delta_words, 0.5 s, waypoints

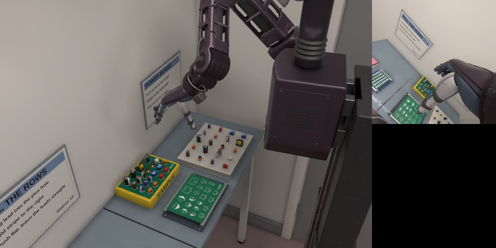R -44 542 756, 0 100 0, -94 0 33, 81, tips 13 -10 103, 18 89 104, 3 90 105, -11 90 102, -24 88 86. Base. Camera 1792, -2 59 81, 100 3 0

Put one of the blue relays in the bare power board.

R right 4 up 1 away 2 tipaway 0 B499499500
